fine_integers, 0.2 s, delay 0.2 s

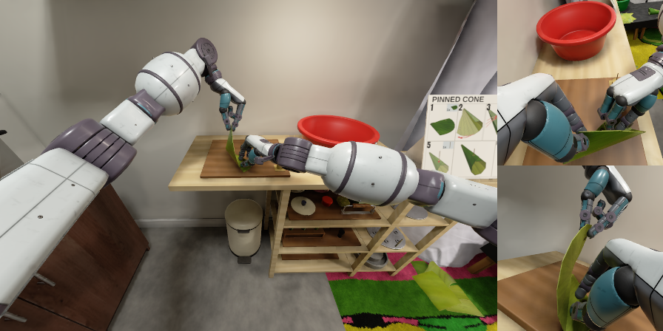R 811 20 38, 31 47 -83, 86 24 46, 0, tips 23 45 153, 24 74 155, 8 54 93. L 885 67 151, -38 10 -92, -36 90 25, 0, tips 22 -49 152, 25 -66 155, 9 -56 79. Base. Head 0 36. Camera 267 -2 402, 81 0 -58, 0 -100 0
81105,2013,3806,-16962,-24656,-9219,0,2281,4482,15271,2404,7370,15467,848,5450,9337,88465,6731,15087,5803,-27139,-2601,0,2169,-4916,15240,2487,-6551,15498,857,-5614,7891,0,0,0,0,6197

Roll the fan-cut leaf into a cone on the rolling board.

81081,2178,3774,-16965,-24681,-9206,291,2057,4047,15352,2387,7435,15505,907,5454,9285,88477,6951,15142,5827,-27147,-2648,0,2269,-5215,15140,2487,-6251,15398,857,-5514,8091,-14,-3,-1,-3,6197
